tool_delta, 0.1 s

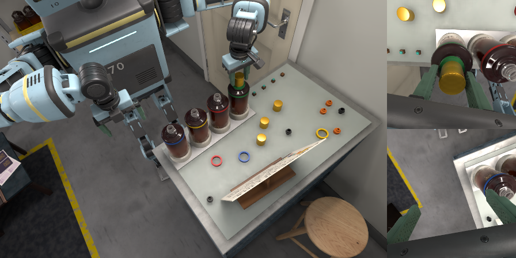R -308 621 412, 0 100 1, 89 0 46, 110. L 76 679 613, 0 100 0, -91 0 -42, 45. Base. Camera 910, -12 85 51, 99 14 0

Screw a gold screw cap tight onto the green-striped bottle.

R500500500 L500500500500500444500 B500500500
